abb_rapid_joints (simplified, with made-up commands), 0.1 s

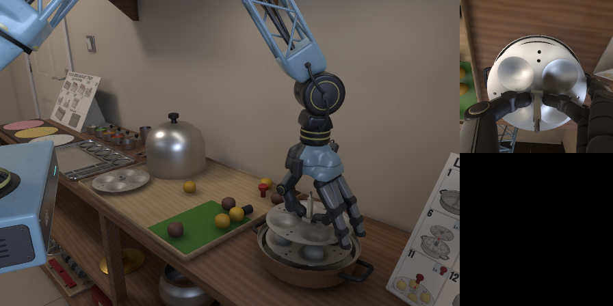R joints -12 38 -17 112 19 33 48, 671 -14 928, 0 0 -100, 41 -91 0, 18, tips 0 -21 157, 30 103 173, 0 20 160, -30 101 174. Torso joints 566. Camera 260 -597 1328, 34 88 -34, 93 -37 -1
MoveAbsJ [-11.7,38.4,-16.6,111.6,19.4,32.9,47.7], v10, fine, tool0;
g_MoveTo 17.6;
Set_thumb [0.0,-20.5,157.4];
Set_index [30.3,102.8,172.9];
Set_middle [0.0,20.3,159.8];
Set_ring [-30.3,100.9,173.6];
Set_torso [566.1];

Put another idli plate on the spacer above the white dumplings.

MoveAbsJ [-11.9,38.1,-16.7,111.6,19.3,33.2,47.8], v20, fine, tool0;
g_MoveTo 20.6;
Set_thumb [0.0,-23.0,157.4];
Set_index [30.3,105.9,171.4];
Set_middle [0.0,22.3,159.4];
Set_ring [-30.3,101.6,173.2];
